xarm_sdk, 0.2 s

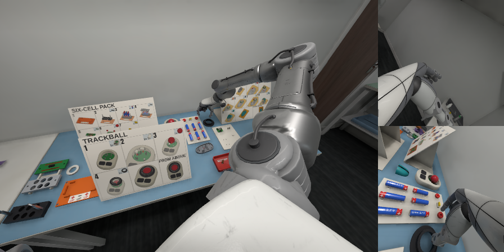R 518 -635 84, 5 -4 -100, 88 48 3, 42, tips 12 11 134, 16 91 135, 7 47 80, -11 43 71. L 458 414 513, 91 42 -9, 42 -91 0, 104, tips 9 10 133, 25 -112 135, 6 -113 135, -11 -113 131. Base. Head -46 43. Camera 112 -61 638, 50 -52 -69, -72 -70 0
right.set_servo_cartesian([517.9, -634.7, 84.3, 178.5, 3.5, 118.4])
right.set_gripper_position(342)
right.move_thumb(12.1, 11.0, 134.3)
right.move_index(16.2, 90.7, 135.4)
right.move_middle(6.6, 47.3, 79.8)
right.move_ring(-10.7, 43.1, 71.2)
left.set_servo_cartesian([457.7, 414.1, 512.9, -178.6, -84.8, 23.2])
left.set_gripper_position(850)
left.move_thumb(8.8, 9.9, 133.1)
left.move_index(24.9, -112.5, 134.8)
left.move_middle(6.5, -112.5, 135.3)
left.move_ring(-11.4, -113.2, 131.3)
base.move(0.0, 0.0, 0.0)
head.move(-45.7, 43.4)

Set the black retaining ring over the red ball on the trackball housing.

right.set_servo_cartesian([500.9, -656.1, 67.7, 179.4, 0.6, 115.9])
right.set_gripper_position(345)
right.move_thumb(11.9, 11.1, 134.3)
right.move_index(16.3, 90.9, 135.3)
right.move_middle(6.6, 47.4, 79.8)
right.move_ring(-10.7, 43.1, 71.3)
left.set_servo_cartesian([457.9, 413.7, 512.9, -179.2, -84.9, 23.9])
head.move(-45.6, 43.4)
